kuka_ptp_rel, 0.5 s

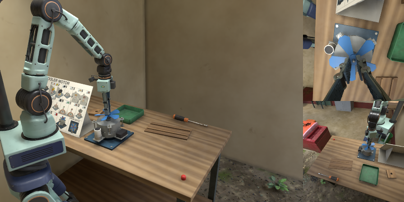R joints -15 13 0 126 0 41 55, 388 98 170, 1 0 -100, 65 76 1, 17. Torso joints 394. Base. Camera -111 -1040 742, 52 76 -39, 82 -57 0

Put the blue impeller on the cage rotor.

PTP_REL {A1 -0.04, A2 -2.57, A3 -0.03, A4 -0.08, A5 -0.07, A6 2.23, A7 0.06}
GRIP(39.8)
